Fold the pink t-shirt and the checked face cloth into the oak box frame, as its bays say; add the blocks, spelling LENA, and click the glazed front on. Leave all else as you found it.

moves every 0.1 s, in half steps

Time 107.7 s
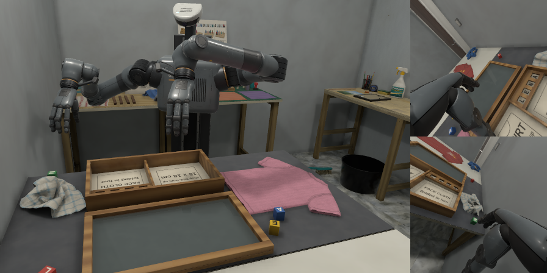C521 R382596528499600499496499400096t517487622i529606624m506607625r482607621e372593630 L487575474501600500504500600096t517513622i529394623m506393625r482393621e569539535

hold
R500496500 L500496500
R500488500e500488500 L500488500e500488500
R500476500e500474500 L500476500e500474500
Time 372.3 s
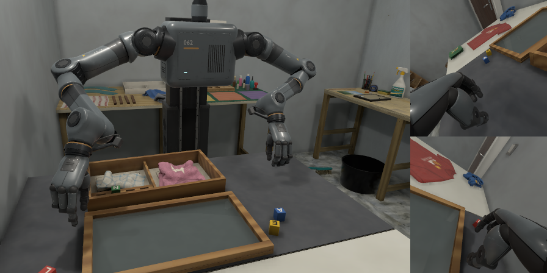C521 R432610407499600492488492401031t517513624i526577625m506544575r487540566e392548516 L572617507492600498471500596033t517478624i526429624m506429625r485429621e619550605

R483512415498522501500t500502500i500497499
R485516417499522502500t500506500i499494499m500500498r500500499
R485518417498522501500t500500499i500499500m500500499r500500501
R484518421498522501500t500501500i500502500
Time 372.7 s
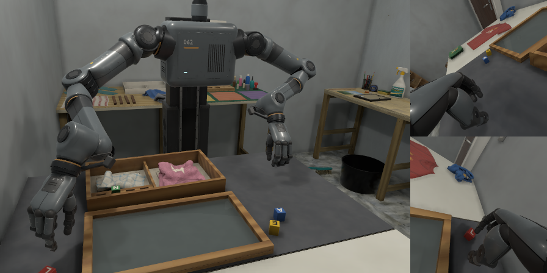C521 R429613390498600492474492404025t517517624i526573625m506544574r487540566e406554503 L572617507492600498471500596033t517478624i526429624m506429625r485429621e619549605

R485518432498520501500m500500501r500500501
R489512447498514501500i500502500
R491510464498510501500
R494506482
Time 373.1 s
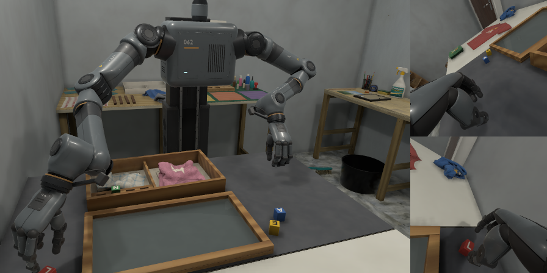C521 R427616378497600492463491408027t517516624i526576625m506544575r487540567e419555494 L572617507492600498471500596033t517478624i526429624m506429625r485429621e619549605

R497502495
hold
hold
R498502499500504500500
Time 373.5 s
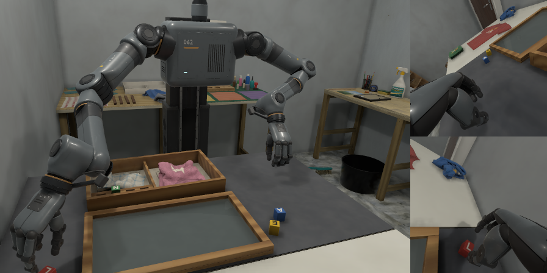C521 R426616378497600491462491408027t517516624i526576625m506544575r487540567e420555493 L572617507492600498471500596033t517478624i526429624m506429625r485429621e619549605

R496506499500506500500
R496510499500510500500
R498514499500512500500
R498516499500514500500
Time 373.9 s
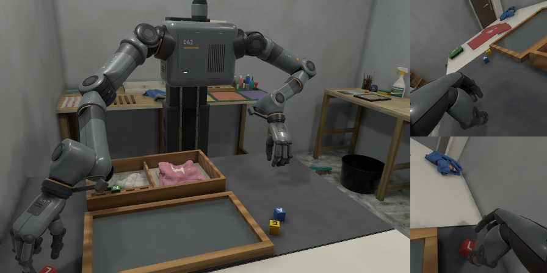C521 R426619378496600492455491411027t517516624i526576625m506544575r487540567e423556492 L572617507492600498471500596033t517478624i526429624m506429625r485429621e619549605

R496518499500516500500
R498522501500514500500
R499522502499510502500
R500520500
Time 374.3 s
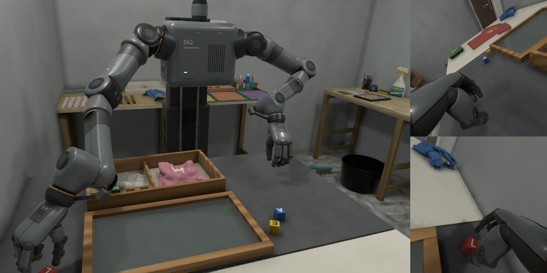C521 R425623378495600492447491416027t517516624i526576625m506544575r487540567e428557491 L572617507492600498471500596033t517478624i526429624m506429625r485429621e619549605

R500518500
R500516500
R500512500
R500506500
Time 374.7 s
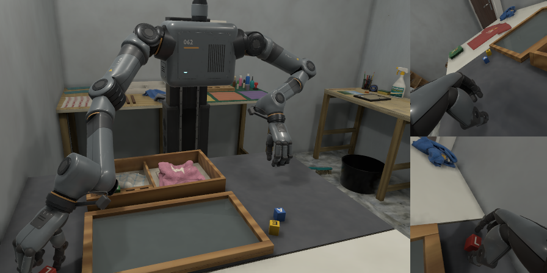C521 R425627378495600492447491416027t517516624i526576625m506544575r487540567e431558490 L572617507492600498471500596033t517478624i526429624m506429625r485429621e619549605

hold
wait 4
R502500501
hold
hold
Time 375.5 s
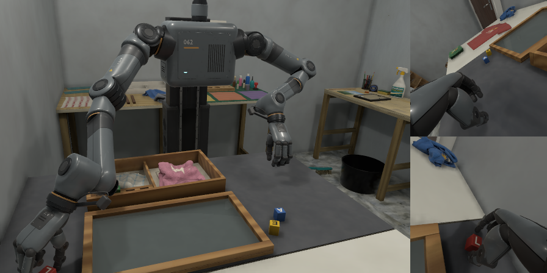C521 R425627378495600492447491416027t517516624i526576625m506544575r487540567e432558490 L572617507492600498471500596033t517478624i526429624m506429625r485429621e619549605

hold
Rt500505500i500495500
hold
Rt500505500i500495500
Rt500505500i500495500
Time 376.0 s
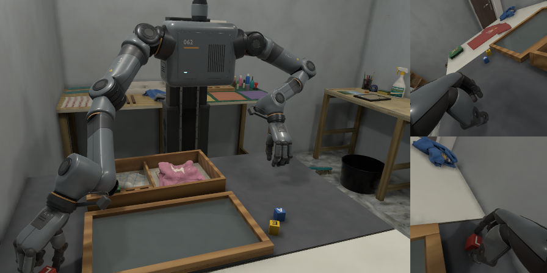C521 R425627378495600492447491416021t517521624i526571625m506544575r487540567e432558490 L572617507492600498471500596033t517478624i526429624m506429625r485429621e619549605

Rt500504500i500496500
Rt500504500i500495500
Rt500505500i500495500
Rt500505500i500495500
